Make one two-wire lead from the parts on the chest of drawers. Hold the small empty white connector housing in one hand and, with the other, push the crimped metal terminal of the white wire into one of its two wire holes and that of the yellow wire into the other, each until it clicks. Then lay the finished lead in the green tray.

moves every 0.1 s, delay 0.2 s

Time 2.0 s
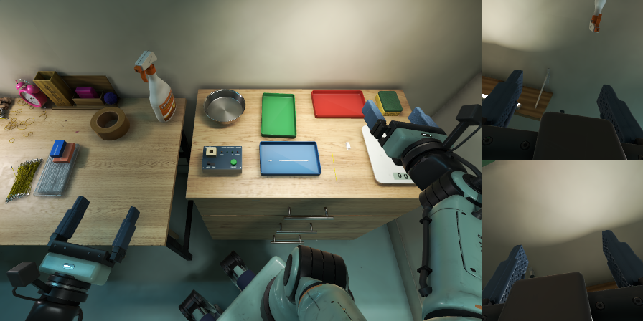C562 R578603335503529596401486508094e534565221 L437617288518507598402498518094e451562181

hold
R503500501500502502500
R507501502501506506495
R515502504501513512500
R523504506502520519495
R532508506503527526500
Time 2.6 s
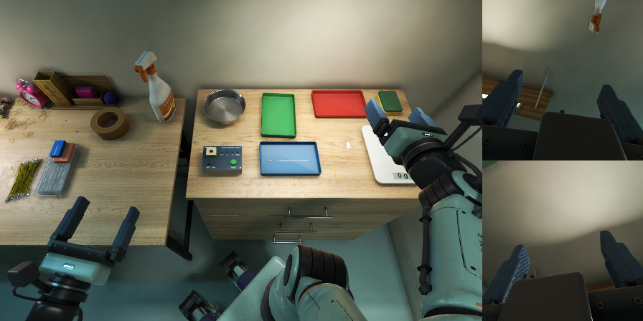C562 R580603336506529596402483511089e534565222 L437617288518507598402498518094e451562181

R537513505504533531495
R538520501504537535500e489489530
R536527497503538537496e487489535
R531534492503538538500
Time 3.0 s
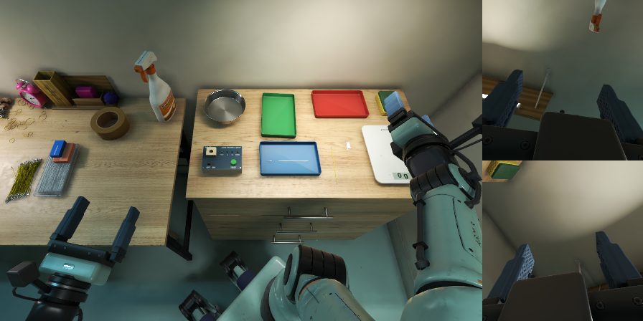C562 R591606338527531591420454539079e533563226 L437617288518507598402498518094e451562181

R525539488502538538495
R518544485502538538500
R510547483501538539495
R501550481501538539500
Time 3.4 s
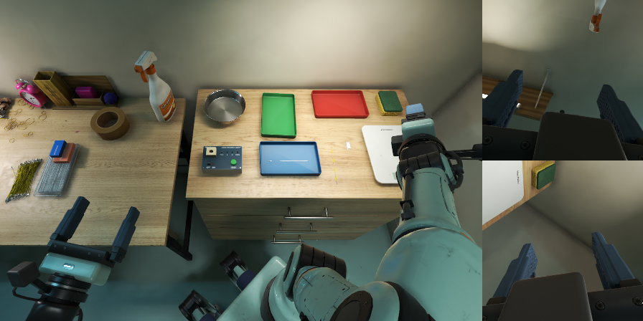C562 R601617335548546575472427563070e530560237 L437617288518507598402498518094e451562181

R492551480500537539496
R483552481500537539500
R475551482500537539495
R467549485500536540500
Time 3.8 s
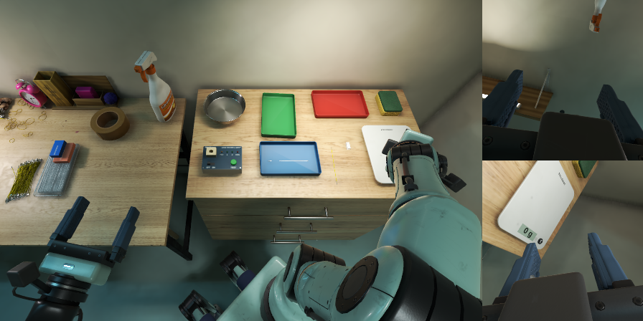C562 R601634329550569552536428560061e532558244 L437617288518507598402498518094e451562181

R460545488499536540496
R455542492499534540500
R453539496499533538500
R457535500499528533500
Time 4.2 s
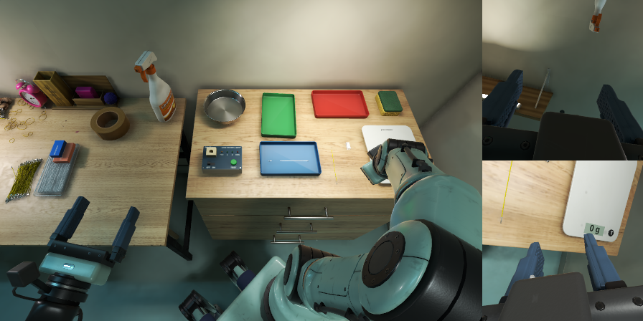C562 R590651324531589534584458533052e539557249 L437617288518507598402498518094e451562181

R464531503499523526500
R475526505499515518500
R485520504499509510497
R494513503500503505497
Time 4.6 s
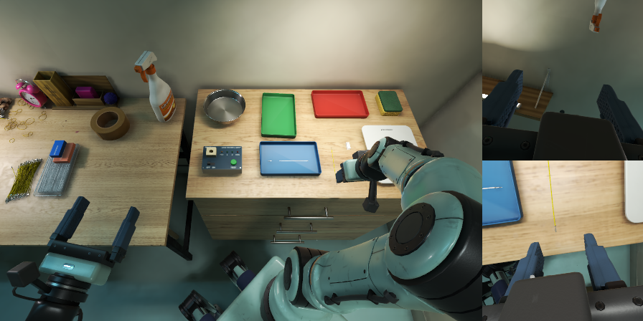C562 R575663324505596526600494503052e547557256 L437617288518507598402498518094e451562181

R498507501500501501500
hold
hold
hold
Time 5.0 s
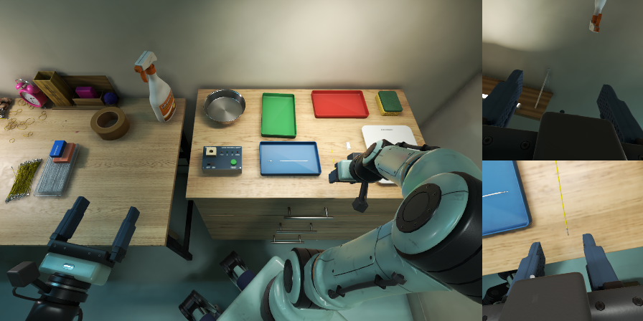C562 R573668325501597526600500497049e550558261 L437617288518507598402498518094e451562181

hold
hold
R502503510
R504507520500500501470
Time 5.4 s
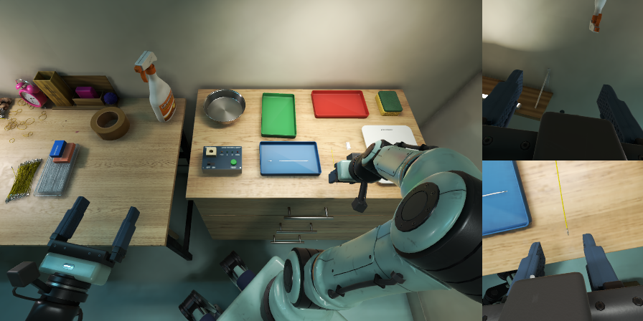C562 R573668325501597526600500497049e550558261 L437617288518507598402498518094e451562181

R506516530
R506524533500500500475
R505527526
R502525516
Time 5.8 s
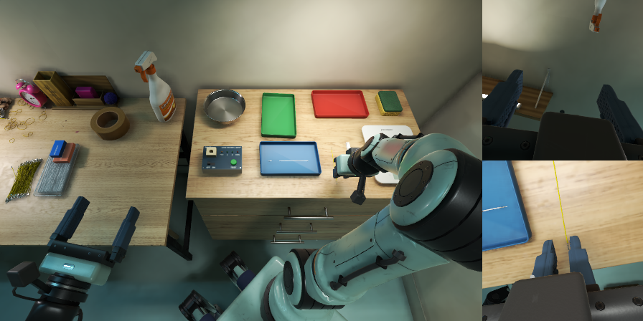C562 R574671331500597526600501497013e552559268 L437617288518507598402498518094e451562181

R501518507
R500511503
hold
R500502500
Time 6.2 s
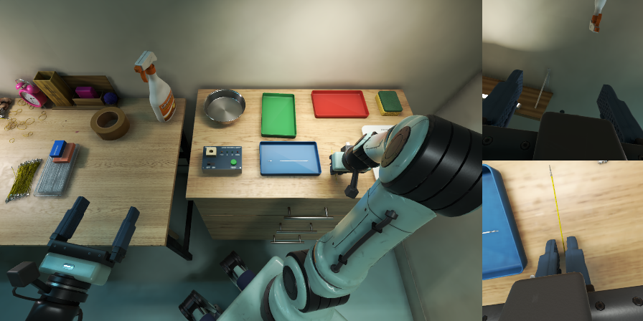C562 R575679337501597526600500497013e554562281 L437617288518507598402498518094e451562181

hold
hold
hold
R500502500500501500497
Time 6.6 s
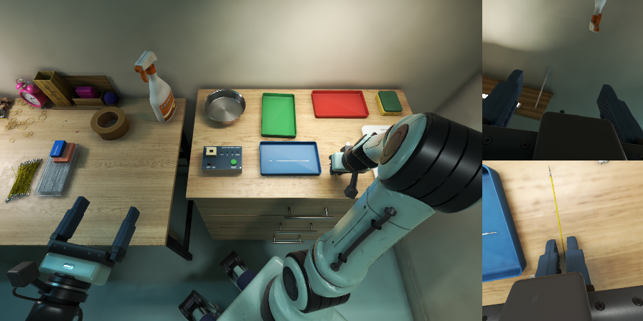C561 R576679338501597526600500497013e555563283 L437617289519507598402498519094e451562183

hold
hold
R501502500500500500497
hold
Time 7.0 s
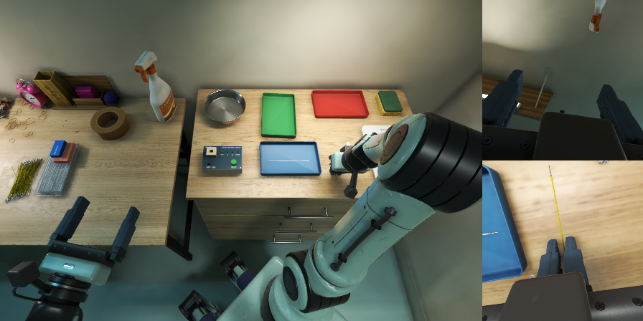C561 R576679338501597526600500496010e555563283 L437617289519507598402498519094e451562183

hold
R500502500500500500497
hold
R500501501500500500505
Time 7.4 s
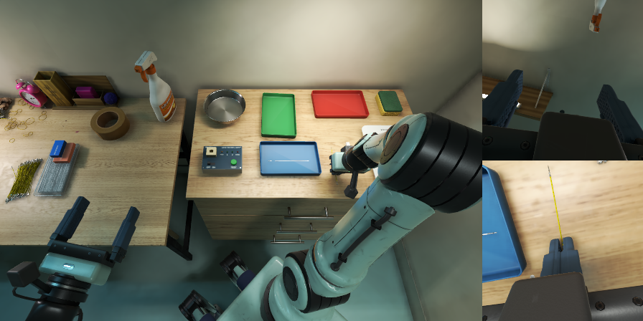C561 R576679338501597526600500496000e555563283 L437617289519507598402498519094e451562183

R500501501
hold
hold
hold
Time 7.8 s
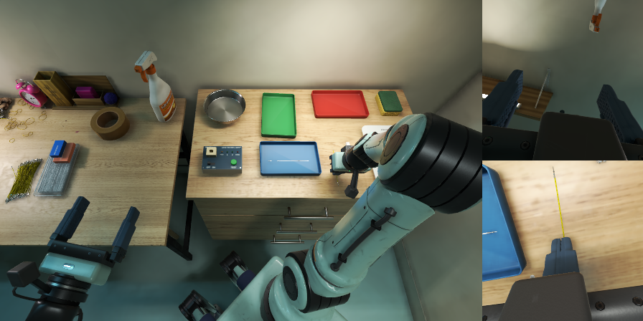C561 R576679337501597525600500496000e554563282 L437617289519507598402498519094e451562182

hold
hold
hold
hold
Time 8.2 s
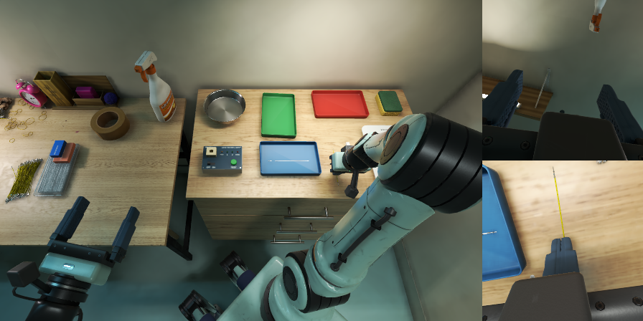C561 R576679338501597525600500496000e554563283 L437617289519507598402498519094e451562183

R500499501 L500500500500500500460
R501497501 L500500500500500500460
R502496500501500500500 L500500500500500500460
R503497498501500500512 L500500500500500500460
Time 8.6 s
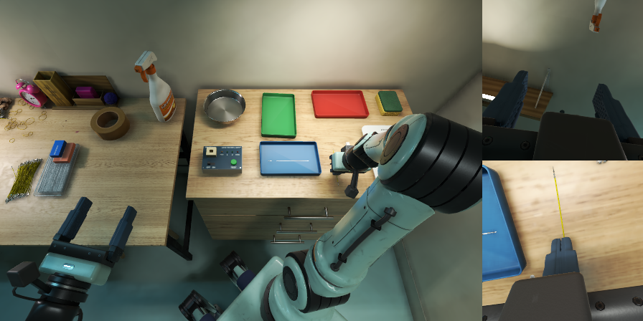C561 R576679338501597525600500496000e554563282 L437617289519507598402498519067e451562182

L500500500500500500460
L500500500500500500484
hold
hold
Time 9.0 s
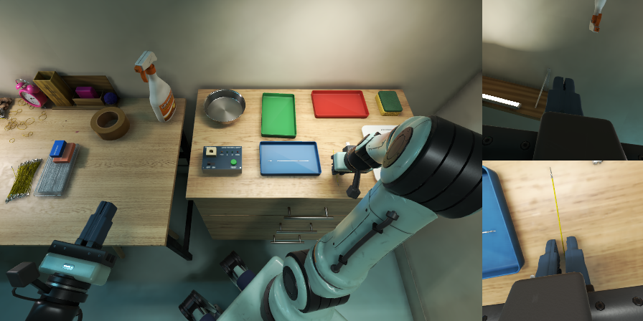C561 R577678337501597526600500496012e555562281 L437617289519507598402498519000e451562182

R500502500 L500500500
R500504500
R500506500
R500506500
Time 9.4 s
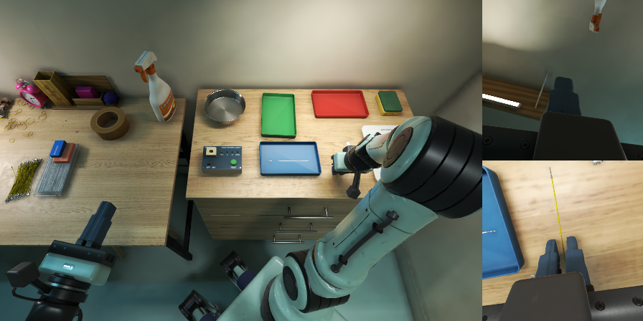C562 R576678337501597526600500497012e554562281 L437617288518507598402498518000e451562181

hold
hold
hold
hold
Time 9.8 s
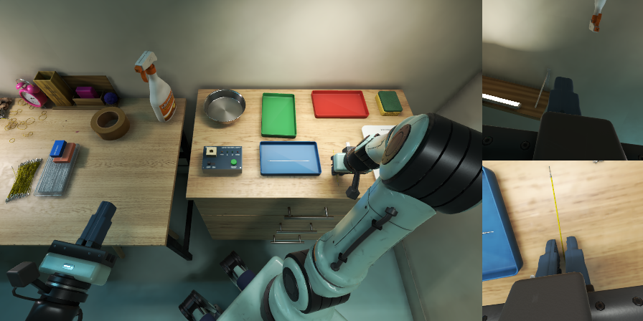C561 R577679337501596526600500496012e555563283 L437617289519507598402498519000e451562183

hold
R500503500500500500497
hold
hold
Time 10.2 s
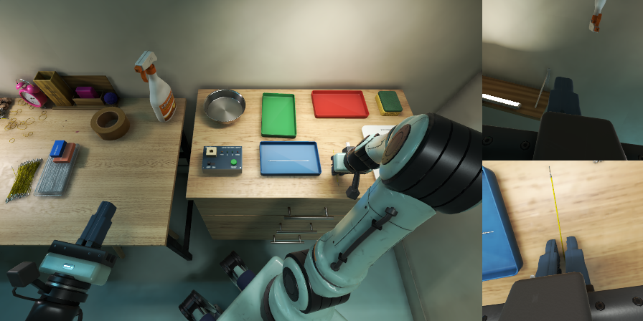C561 R577679337501596526600500496012e555563283 L437617289519507598402498519000e451562183

hold
hold
hold
hold
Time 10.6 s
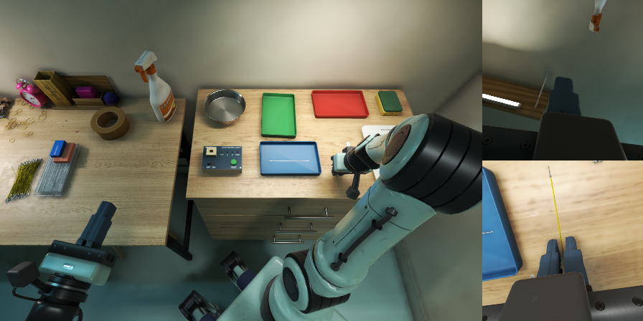C561 R577679337501596526600500496010e555563283 L437617289519507598402498519000e451562183

hold
hold
hold
hold
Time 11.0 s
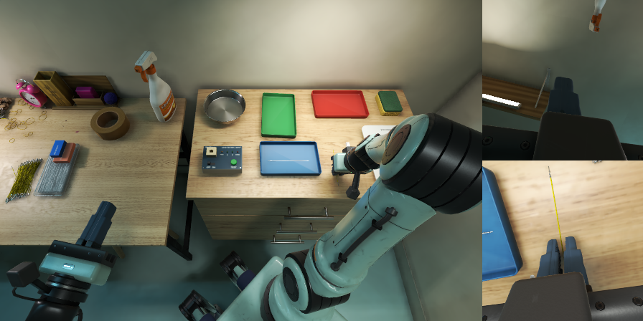C561 R577679337501596526600500496010e555563283 L437617289519507598402498519000e451562183

hold
hold
hold
hold
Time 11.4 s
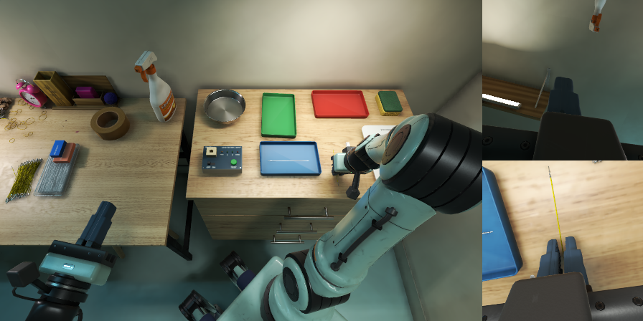C561 R577679337501596526600500496010e555563283 L437617289519507598402498519000e451562183

hold
hold
hold
hold
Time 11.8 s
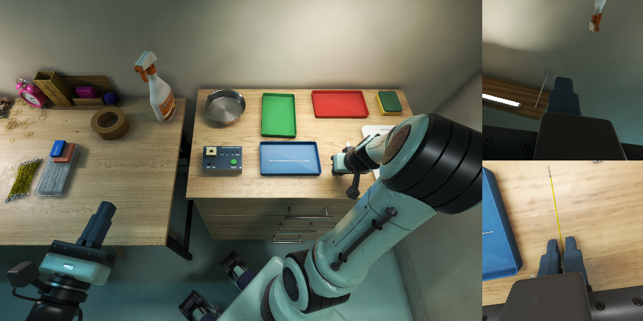C561 R577679337501596526600500496009e555563283 L437617289519507598402498519000e451562183

hold
hold
hold
hold
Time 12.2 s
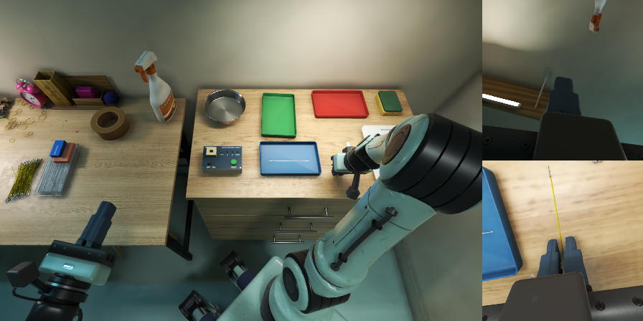C561 R577679337501596526600500496009e555563283 L437617289519507598402498519000e451562183

hold
hold
hold
hold
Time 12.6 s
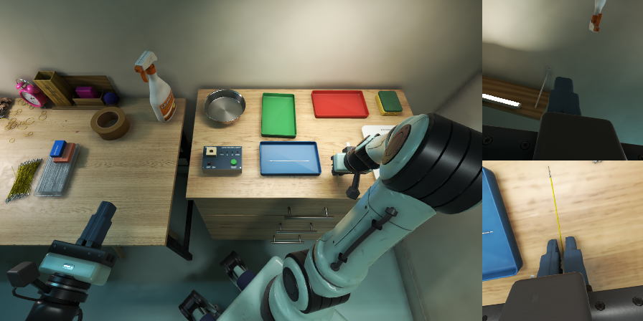C561 R577679337501596526600500496009e555563283 L437617289519507598402498519000e451562183

hold
hold
hold
hold
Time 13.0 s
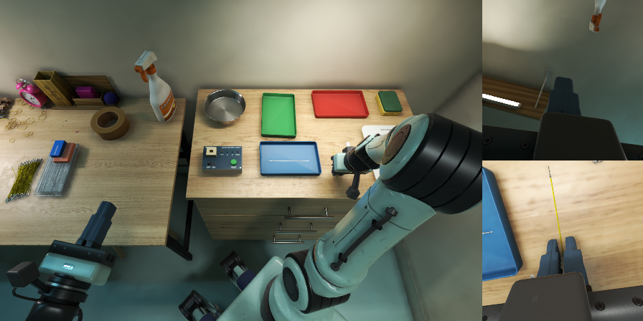C561 R577679337501596526600500496009e555563283 L437617289519507598402498519000e451562183

hold
hold
hold
hold
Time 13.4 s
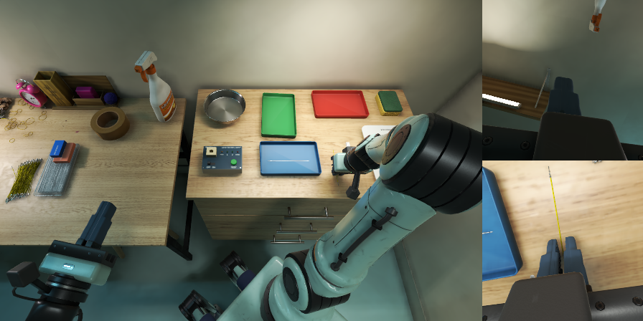C561 R577679337501596526600500496009e555563283 L437617289519507598402498519000e451562183

hold
hold
hold
hold
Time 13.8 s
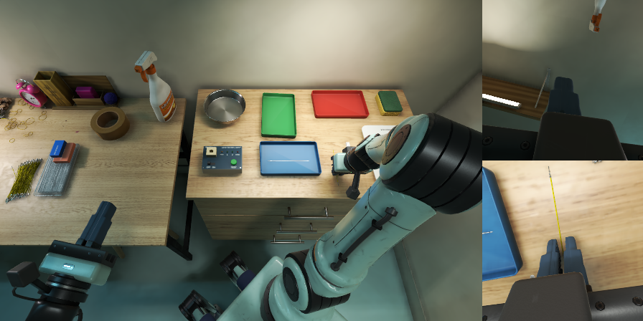C561 R577679337501596526600500496009e555563283 L437617289519507598402498519000e451562183

hold
hold
hold
hold
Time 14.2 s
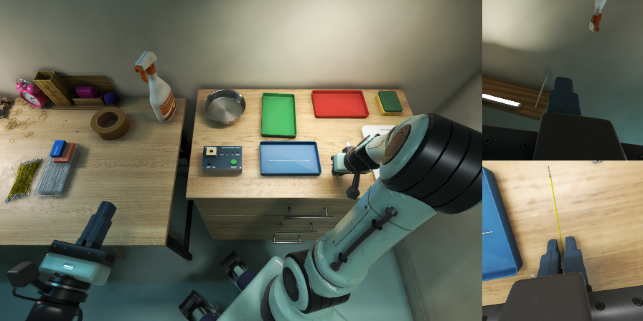C561 R577679337501596526600500496009e555563283 L437617289519507598402498519000e451562183

hold
hold
hold
hold
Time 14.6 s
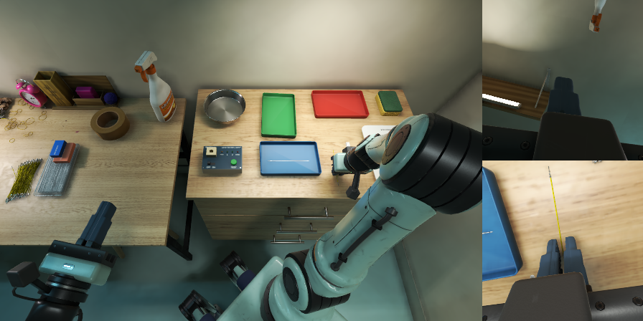C561 R577679337501596526600500496009e555563283 L437617289519507598402498519000e451562183

hold
hold
hold
hold
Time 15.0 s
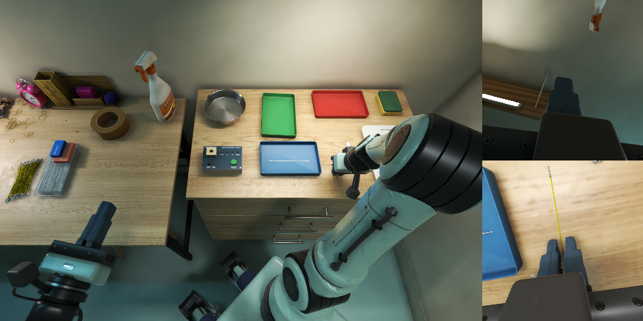C561 R577679337501596526600500496009e555563283 L437617289519507598402498519000e451562183

hold
hold
hold
hold
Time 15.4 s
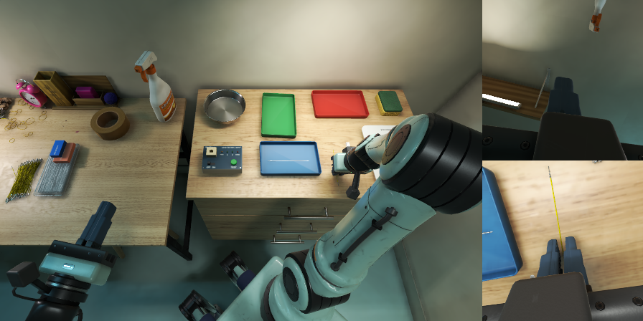C561 R577679337501596526600500496009e555563283 L437617289519507598402498519000e451562183

hold
hold
hold
hold
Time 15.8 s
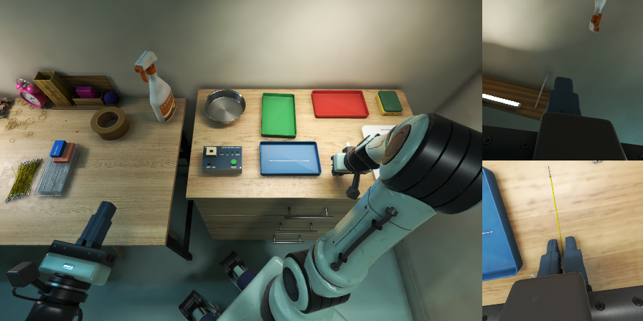C561 R577679337501596526600500496009e555563283 L437617289519507598402498519000e451562183

R499502500
hold
hold
hold
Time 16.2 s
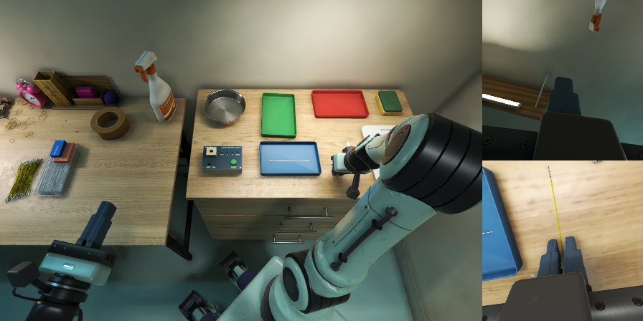C561 R577679337501596526600500496009e555563282 L437617289519507598402498519000e451562183

hold
hold
hold
hold
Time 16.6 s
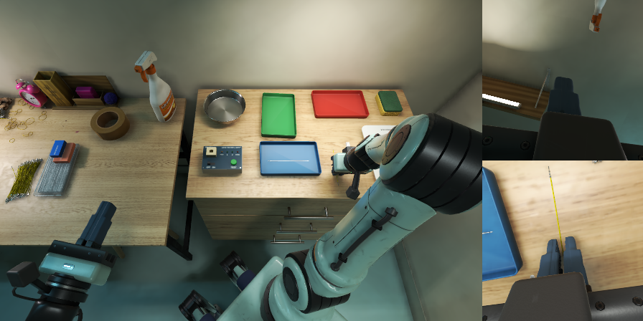C561 R577679337501596526600500496009e555563282 L437617289519507598402498519000e451562183

hold
hold
R499502500500500500503
hold
